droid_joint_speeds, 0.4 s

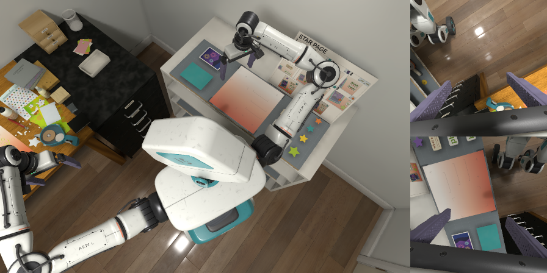R joints 146 56 -126 97 -60 99 -146, 419 -336 297, 0 0 -100, 0 100 0, 128. L joints 9 118 3 100 120 -97 10, 341 478 284, 0 0 -100, 0 100 0, 128. Torso joints 324. Base. Camera -33 68 1152, 27 -16 -95, -47 -88 1

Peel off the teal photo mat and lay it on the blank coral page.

[0.01, 0.00, 0.00, 0.01, 0.00, 0.00, 0.00, 0.00, 0.01, 0.00, -0.01, 0.00, 0.00, 0.00, 0.00, 0.00, 0.000, 0.299, 0.003, 0.017]
